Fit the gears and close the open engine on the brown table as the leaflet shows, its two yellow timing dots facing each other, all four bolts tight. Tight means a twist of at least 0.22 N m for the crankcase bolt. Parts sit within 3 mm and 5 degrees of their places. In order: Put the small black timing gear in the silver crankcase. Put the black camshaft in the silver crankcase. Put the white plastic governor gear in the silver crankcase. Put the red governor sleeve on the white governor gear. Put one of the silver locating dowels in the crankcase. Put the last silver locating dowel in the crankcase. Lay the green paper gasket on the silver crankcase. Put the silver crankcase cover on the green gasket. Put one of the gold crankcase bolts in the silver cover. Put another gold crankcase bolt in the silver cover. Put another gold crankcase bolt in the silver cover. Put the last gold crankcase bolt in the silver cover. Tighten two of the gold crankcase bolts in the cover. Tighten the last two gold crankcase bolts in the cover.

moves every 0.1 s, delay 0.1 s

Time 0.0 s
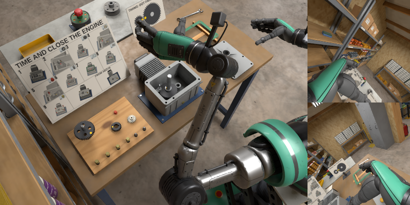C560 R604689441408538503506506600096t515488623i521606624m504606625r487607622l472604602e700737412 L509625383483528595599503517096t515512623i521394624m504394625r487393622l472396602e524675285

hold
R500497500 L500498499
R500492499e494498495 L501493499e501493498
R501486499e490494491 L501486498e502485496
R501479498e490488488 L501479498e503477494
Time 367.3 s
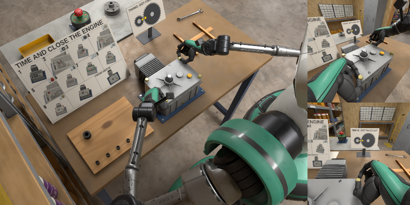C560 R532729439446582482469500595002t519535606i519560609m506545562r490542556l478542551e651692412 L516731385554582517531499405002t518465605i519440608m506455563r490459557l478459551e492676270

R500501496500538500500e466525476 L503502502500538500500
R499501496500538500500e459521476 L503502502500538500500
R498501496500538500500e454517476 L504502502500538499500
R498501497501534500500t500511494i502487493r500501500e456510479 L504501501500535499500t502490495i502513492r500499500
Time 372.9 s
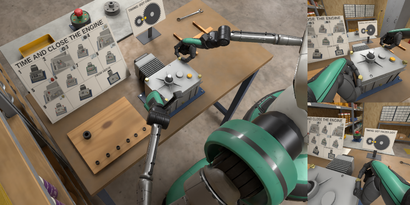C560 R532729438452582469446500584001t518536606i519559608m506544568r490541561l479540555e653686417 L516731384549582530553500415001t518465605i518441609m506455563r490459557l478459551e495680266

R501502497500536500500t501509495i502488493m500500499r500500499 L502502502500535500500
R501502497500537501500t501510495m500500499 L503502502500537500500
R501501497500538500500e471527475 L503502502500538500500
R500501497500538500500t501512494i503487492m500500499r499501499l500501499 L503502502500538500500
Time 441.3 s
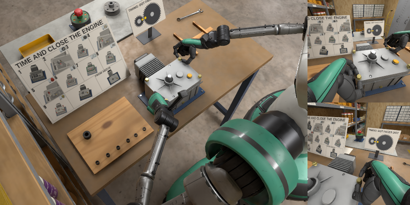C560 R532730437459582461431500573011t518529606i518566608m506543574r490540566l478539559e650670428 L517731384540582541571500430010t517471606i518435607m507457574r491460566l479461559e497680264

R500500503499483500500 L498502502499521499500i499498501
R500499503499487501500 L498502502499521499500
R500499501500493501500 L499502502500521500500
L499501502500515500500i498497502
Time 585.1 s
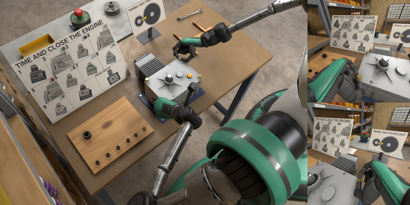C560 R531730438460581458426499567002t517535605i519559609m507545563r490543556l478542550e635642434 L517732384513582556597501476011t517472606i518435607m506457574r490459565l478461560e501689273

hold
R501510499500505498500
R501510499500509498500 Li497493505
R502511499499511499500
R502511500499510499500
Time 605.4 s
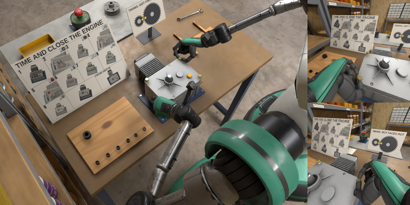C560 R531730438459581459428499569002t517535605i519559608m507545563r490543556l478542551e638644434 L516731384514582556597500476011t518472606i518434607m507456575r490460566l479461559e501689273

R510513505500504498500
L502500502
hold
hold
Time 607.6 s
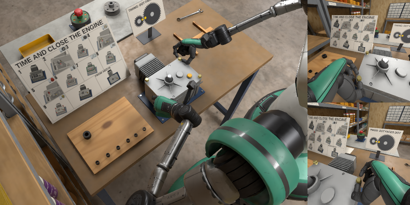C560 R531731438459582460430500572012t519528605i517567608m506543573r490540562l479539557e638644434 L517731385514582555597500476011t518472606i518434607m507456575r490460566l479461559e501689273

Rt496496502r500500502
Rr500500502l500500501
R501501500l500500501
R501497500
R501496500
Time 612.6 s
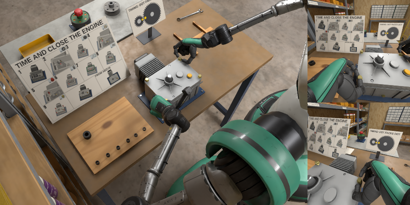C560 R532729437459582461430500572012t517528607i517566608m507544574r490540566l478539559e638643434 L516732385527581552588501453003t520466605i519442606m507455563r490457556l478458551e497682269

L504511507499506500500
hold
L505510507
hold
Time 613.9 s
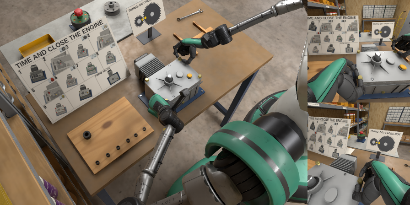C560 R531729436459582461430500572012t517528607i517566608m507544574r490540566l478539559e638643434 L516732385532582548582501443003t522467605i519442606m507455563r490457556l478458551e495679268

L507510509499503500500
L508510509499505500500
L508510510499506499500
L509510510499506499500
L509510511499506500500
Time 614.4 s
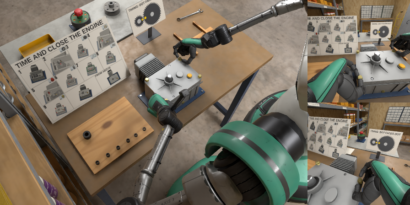C560 R531729436459582461430500572012t517528607i517566608m507544574r490540566l478539559e638643435 L516732385534581547580501440004t522467606i519442605m507455563r490457556l478458551e494678268

hold
R501502505
L510509510
hold
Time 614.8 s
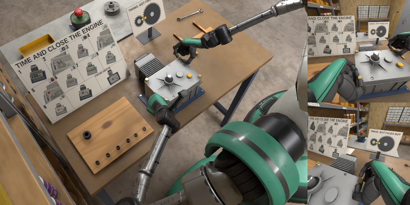C560 R531729436459582461430500572012t517528607i517566608m507544574r490540566l478539559e638643434 L516732385536581545578501437004t522467606i519442605m507455563r490457556l478458551e493677268

hold
L508506508
L506504505
L505501503
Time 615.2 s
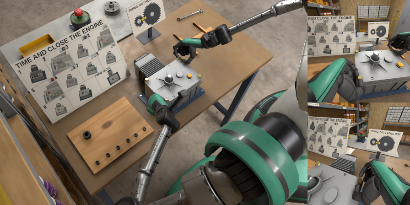C560 R531729437459582461431500572012t517528607i517566608m507544574r490540566l478539559e638643435 L516732385536582545577500437004t522467606i519442606m507455563r490457556l478458551e493677268

L504499501t499485493i503514494
L504499500t499495497i501505498
L504499501t500501499i500500499
Lt501502499i500499499
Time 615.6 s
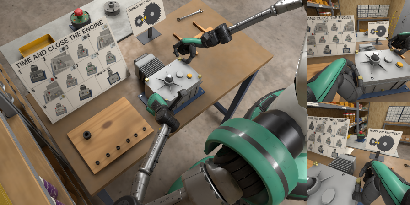C560 R532730438459582460431500572012t517528607i517566608m507544574r490540566l478539559e638643435 L516731384537582544577500436003t521467606i518442607m507455563r490457556l478458551e493676267

Lt501503500i500498499
Lt501503500i500498499
Lt500503500i499497499
Li500497500
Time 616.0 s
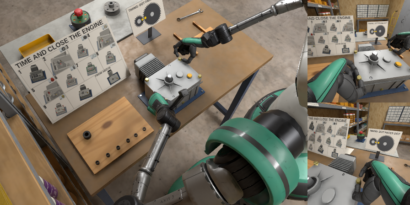C560 R532730438459582460431500572012t517528607i517566608m507544574r490540566l478539559e638643435 L517731385537582544577500436009t522470606i518439606m507455563r490457556l478458551e493676267

Lt499501500m500501502r500501501l500501501
Lt498501500i500498501m500501505r500501502l500500503
Lt497500501m500500506r500502506l500501504
Lt497500501i499498502m500500506r500501504l501502506
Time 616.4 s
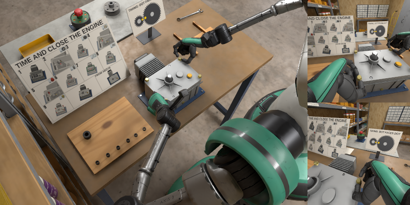C560 R532730438459582460431500572012t517528607i517566608m507544574r490540566l478539559e638643435 L517731385537582544577500436011t521472606i518436606m507456566r490458558l478458553e493676267

Li499499501m500500506
Lm500501505r500502503l500500502
Lt499500500r500502503l500500502e503504498
Lr500501503e509512495
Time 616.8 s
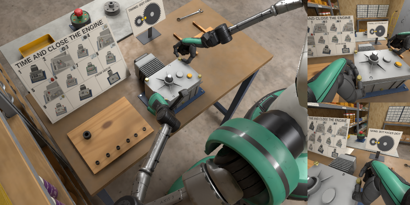C560 R532730438459582460431500572012t517528607i517566608m507544574r490540566l478539559e638643434 L516731385537582544577500436011t518471607i517435608m507456573r490460563l478460558e493676267

Le516520492
Lr500499501l501501501e520523491
Lr500499501e523524491
Le526525492
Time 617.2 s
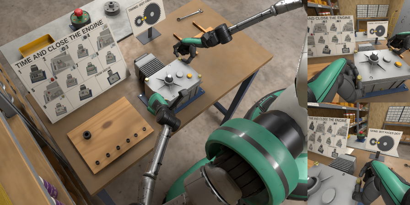C560 R532730438459582460431500572012t517528607i517566608m507544574r490540566l478539559e638643435 L517731385537582544576500436011t518471607i517435608m507457574r490460565l479461560e501685264

Le530526494
Le533527495
L500499501e536527497
L500500500e536525499
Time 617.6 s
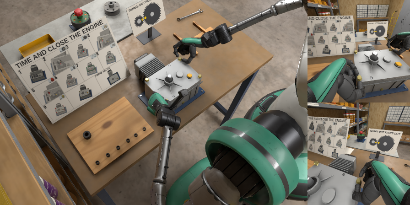C560 R532730438459582460431500572012t517528607i517566608m507544574r490540566l478539559e638643435 L517731384537582544576500436011t518471607i517435608m507457574r490460566l479461560e510692262

Le524516500
hold
hold
hold
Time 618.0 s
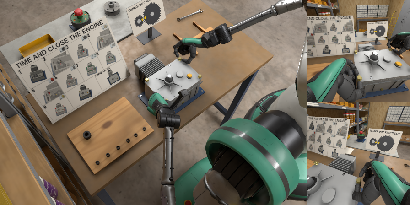C560 R532730438459582460430500572012t517528607i517566608m507544574r490540566l478539559e638643435 L516731384537582544577500436011t518471607i517435608m507457574r490460566l479461560e520699262

hold
Re503506500
Re508512499
Re511517498
R500498501500500501500e512516497 L500499500
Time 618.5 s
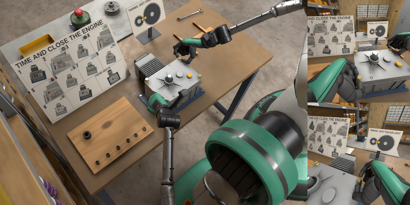C560 R532729438459582460431500572011t517528607i517566608m507544574r490540566l478539559e641647434 L516731385537582544577500436011t518471607i517435608m507457574r490460566l479461560e519699262

R500501500e509519497
Re511521496
Re511523495
Re512525493
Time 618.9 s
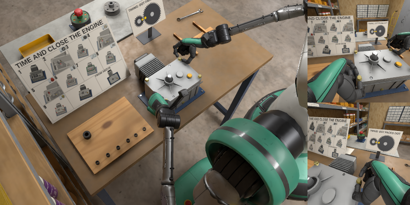C560 R532730438459582460430500572011t517528607i517566608m507544574r490540566l478539559e644652433 L517731385537582544577500436011t518471607i517435608m507457574r490460566l479461560e520699262

R500500499e512528491
Re510528490
Re509528489
R499499500500500500500e507528488
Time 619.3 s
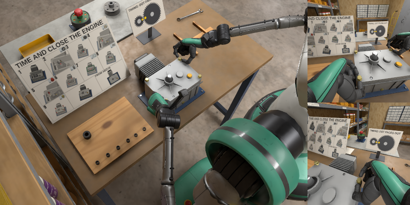C560 R532730438459582460430500572011t517528607i517566608m507544574r490540566l478539559e649665429 L516731385537582544577500436011t518471607i517435608m507457574r490460566l479461560e519699262

Re506529486
Re504530484
R500500499e503529483
Re501530481
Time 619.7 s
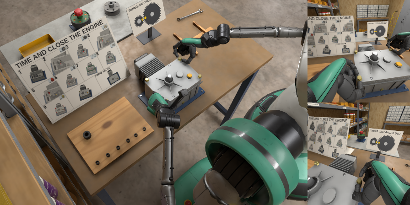C560 R532730437459582460430500572011t517528607i517566608m507544574r490540566l478539559e651677423 L516731385537582544577500436011t518471607i517435608m507457574r490460566l479461560e519699262

Re498532479
Re496532476
R499500500e492533473
Re489532471
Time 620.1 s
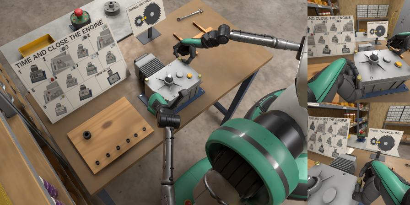C560 R532730438459582460430500572011t517528607i517566608m507544574r490540566l478539559e651687416 L516731385537582544577500436011t518471607i517435608m507457574r490460566l479461560e519699262

Re490525476
hold
hold
hold
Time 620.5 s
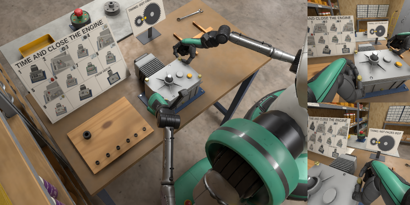C560 R532730438459582460431500572011t517528607i517566608m507544574r490540566l478539559e648696407 L516731385537582544577500436011t518471607i517435608m507457574r490460566l479461560e519699262

R500497500 L500497500
R500493499 L500494500
R501487498500502500500 L499487501500498500500
R503482497500504500500 L498482502500496500500
R506479493500507500500 L495476506500492500500
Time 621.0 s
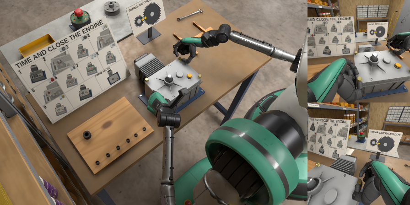C560 R532727437458582461431500573011t517528607i517566608m507544574r490540566l478539559e648696408 L516729385537582544577500436011t518471607i517435608m507457574r490460566l479461560e519699262

R509477488500510500500 L492474510500488500500
R515481481500513500500 L488478516500485500500
R520486475500516500500 L485485520500484500500
R523494469499517500500 L481492525499484500500
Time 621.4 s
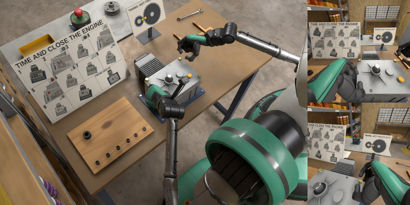C560 R537718432452582468444499583011t517528607i517566608m507544574r490540566l478539559e655698403 L512719390528582550587500451011t518471607i517435608m507457574r490460566l479461560e523705272

R524498467499517500500 L478497529499483500500
R523502469500516499500 L477501530500482501500
R521505472500515499500 L478505528500482501500e509505538
R517510476500514499500 L482509524500484501500e508503531
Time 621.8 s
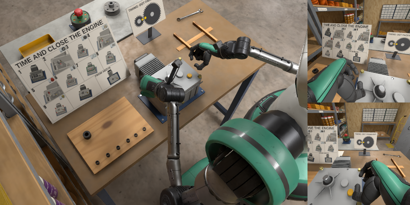C560 R546717421446582480465500594011t517528607i517566608m507544574r490540566l478539559e663702391 L502718401516582555596500473011t518471607i517435608m507457574r490460566l479461560e526709289

R514513480500512500500 L486512519500486500500
R510513485500509500500 L490513512500490500500
R506511490500506500500 L494511508500493501500
R503506495
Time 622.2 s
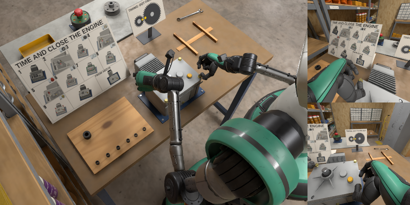C560 R552722414443582489480500598011t517528607i517566608m507544574r490540566l478539559e666705381 L496723408506582557600499490011t518471607i517435608m507457574r490460566l479461560e529709297

hold
R500500500 L499500500
hold
hold
R500502501 L500502500
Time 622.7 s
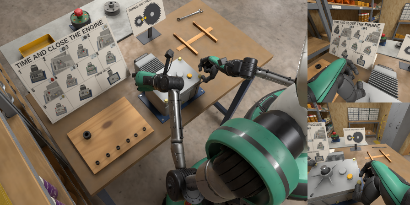C560 R552723413443582490481500598011t517528607i517566608m507544574r490540566l478539559e667705380 L496724409504582557600500492011t518471607i517435608m507457574r490460566l479461560e529709297

R500504502 L500504500
R500507503 L500508500
R500509503 L501509501
R500509503 L501510501
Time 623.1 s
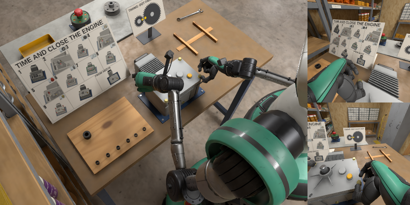C560 R552725414443582489481500598011t517528607i517566608m507544574r490540566l478539559e667705380 L496725409504582557600500492011t518471607i517435608m507457574r490460566l479461560e530709297

R500508502500501500500 L500508500
R500506501 L500506500
R500504500 L500503500
L500501500
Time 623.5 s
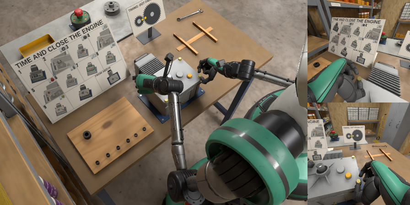C560 R552728415443582490482500598011t517528607i517566608m507544574r490540566l478539559e667705379 L496729409504582557600500492011t518471607i517435608m507457574r490460566l479461560e530710296

hold
hold
R500500499500501500500 L500500500501500499500
R500499498500502500500t500501500i500497500 Lt500497500i500503500
Rt501503500i501494500 Lt500495500i501505500
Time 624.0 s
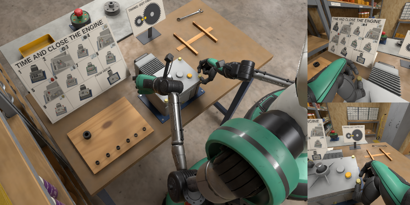C560 R552728415443582490483500598011t517528607i517566608m507544574r490540566l478539559e667705379 L496729409505582557600500492011t518471607i517435608m507457574r490460566l479461560e531710296

L500499500
Rt500503500i501494500 Li501505500
Rt500503500i501494500 Li500505500
Ri500500499 Lt500502500i500505500
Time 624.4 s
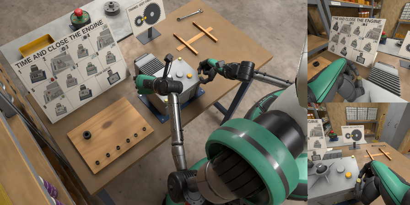C560 R552728415443582491484500599005t518532607i518559609m507544574r490540566l478539559e666705378 L496729409505582558600499492003t517467607i519441608m507457574r490460566l479461560e531710296

Rt500503500 Lt500500499i500502499
Rt500503499 Lt501492495i502507495m500500498r500499498l500500498
Rt500503500 L501500500t502486492i503513491m500500497r500500497l500500497
Rt500501498i500496498 Lt502484491i503515490m500500497r500500497l501500497
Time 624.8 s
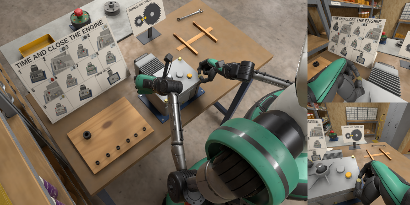C560 R552728415443582491484500599002t518535607i518560608m507544574r490540566l478539559e666705378 L496729409505582557600499492002t518466606i519442608m507457573r490459564l479461559e531710296

Rt500506496i501491496m500500497r500500497l501501498 Lm500500497r500500497l501500497
Rt501506496i502491496 Lt502483491i504517490m500500497r500500497
R500500500500503500500t501507497m500500497r500500497l501501497 L500500500500502500500i504518489m500500497r500500497l500500498
R500500499500514500500m500500497r500500497 L500500501500514500500t502482490i504518488m500500497r500500497l500500498
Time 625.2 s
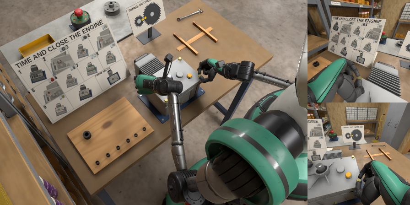C560 R552728415443582491484500599001t518535606i519559608m507544571r490540563l479539557e666706378 L496729409505582558600499492002t518466606i518442608m507457569r490460561l479461555e530710296

R500500497500527499500t500508496i501491496m500500497l500500498e471517468 L499501501500528500500e467488482
R499501497500535499500i501491495m500500497r500500497l500500498 L499501502500536500500t502482489m500500497r500499498l500499498
R499501496500537500500t501510494i502488493m500500497l500500498e456514472 L499502502500538500500t501486492i503515491m500500497r499499498l500499498
R499501496500537500500t502512493i503487492m500500497r500501497l500501498e457509492 L500502502499538500500t501485492
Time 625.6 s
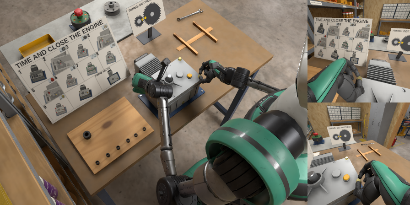C560 R552728415444582509515500599001t517535606i518559608m507544568r490540560l479540555e657711368 L496729409522582553592500461002t518466606i518442608m507456566r491460558l479461553e520706290

R499501497500537500500t502514492i503485490m500500497l500501498e454506501 L501502502499538500500t501484490i503517489m500499498r499499499l500499499
R498500498500537500500t501515492i500483489m500500497r500501498l500501498 L501502502499537500500t502482489i504518487
R498500498500535500500t501512493i498484489m500500499 L501503502500537499500m500499499r500498499l500499499
R499500497500523499500t501505498i502494498m500500501r500500501l500500501 L501503502500537499500t502482490l500499499
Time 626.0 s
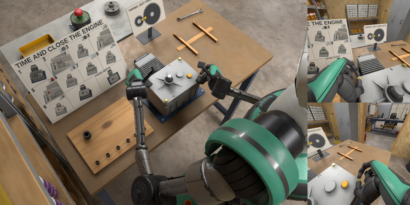C560 R552728415457582538567500575001t517536606i520559608m507544564r490541557l478541552e634714361 L496729409548582531555499417002t518466606i518442608m507456563r490458556l478459551e501692291

Rt501500499i503500500m500500502 L501503502500538500500i504518488
Rt501498500i502501500 L502502503500538500500
Rt500497500i501502500 L502503503500538500500
Rt500496501i501503500 L502503502500538500500
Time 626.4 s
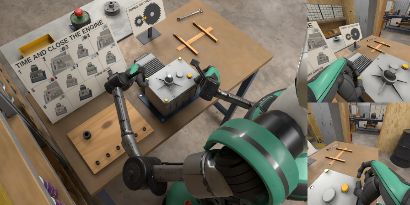C560 R552728415463582544576500564001t518536605i523559609m507544565r490541558l478541553e630713360 L496729409557582507513500401002t519466606i518443608m507455563r490457556l478458551e499688302

Rt499494501i499506500m500500503r500500502l500500501 L502502502499535500500t500485492i503515491
Ri498505499m500499505l500500502 L502502501499524500500t500494497i501506497
Ri497503499m500500506l501498503 Lt500501500i500499500
Ri496501500m500500505r500500502l501498503 Lt500501500
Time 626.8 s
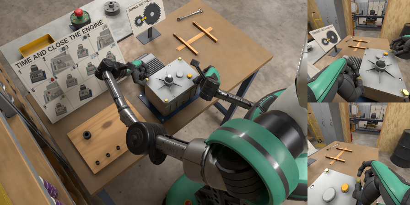C560 R552728415463582544576500565010t517530606i522566608m507543569r490541560l478541555e630713360 L497729409555582481467500406002t519467607i519443608m507455563r490457556l478458551e501678325

Rt500499500i497500500l500499504 Lt500502500i500497500
Rm500500502r500500502 Lt500503501
Ri499500500r500500502l500500502 Lt500505500i499494500m500500501r500500501l500500501
Lt499503500i499494500m500501505r500502504l500501504
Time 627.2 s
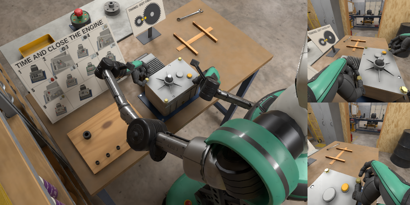C560 R552728415463582544576500565011t517529606i518566608m507543574r490541563l478539559e630713360 L497730409554582481466500406007t519469607i519440608m507455563r490457556l478458551e501678325

Rr500500502 Lm500501506r500501503l501503504
Lt499500500m500500506r500502506l501501504
Rr500500502 Lt499500500m499500506
Rr500499501 Lm499500505r500500504l500500502
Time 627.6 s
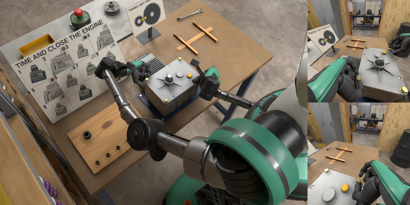C560 R552728415463582544576500565011t517528606i518566608m507543574r490541565l478539559e630713360 L497729409554582480466500406011t518472607i518434608m507456569r490459560l478461555e501678325

Lr500500502l500500502
Lm500500502r500500502
Lr500500502l500500502
hold
R501500501500494501500e510501506 L500500499500494500500r500500501
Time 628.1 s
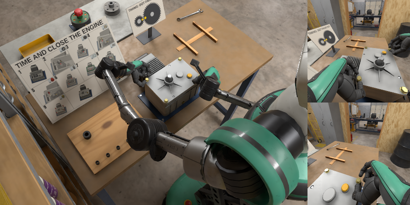C560 R552728415463582544576500565011t517528606i518566608m507543574r490540566l478539559e630713360 L497729409554582480466500406012t517472607i518434608m506456574r490460565l478460558e501678325

R502501502500482501500 L499500499500481500500l501501501
R502501503500471500500 L498500497500469500500
R502500501500466500500 L500499496500464500500
R502499501500466500500e549492525 L501499496501464500500
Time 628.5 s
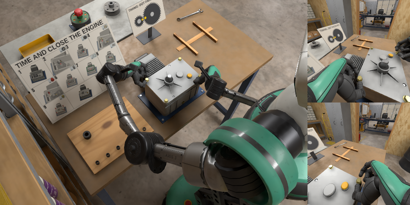C560 R552729415455582535561500579011t517528606i518566608m507543574r490540566l478539559e639714364 L496730409557582493489499401012t517472607i518434608m506456574r490460566l479461560e499685313

R502499502499466501500 L502500497501464500500
R501499503499466501500 L501500498500464500500
R501500503499465501500 L502500499500464499500
R500500502500465500500e539474540 L503499499501464499500
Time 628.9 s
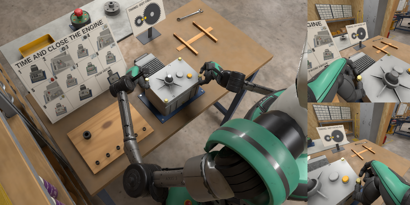C560 R552729415443582506512500599011t517528606i518566608m507543574r490540566l478539559e662707378 L496730409551582524544499410012t517472607i518434608m506456574r490460566l479461560e500691291

R500499502500465500500 L503499498501464500500e524522485
R500499503500466501500 L502499499500464500500
R500499504499466501500 L501500499500463500500
R499499503499466500500 L501501500500463500500
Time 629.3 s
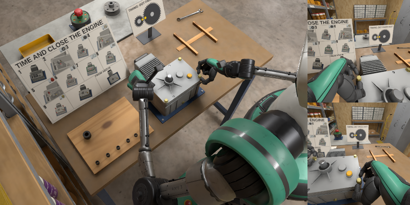C560 R552729414446582483470500595011t517528606i518566608m507543574r490540566l478539559e671698391 L497729409536582545577500437012t517472607i518434608m506456574r490460566l479461560e507698287

R499499504499465500500 L502501499499463500500
R499499504499466501500 L502501499499463500500e540519525
R499499505499466501500 L502501499499462500500
R499499504499472501500 L502501500499469500500e523507528
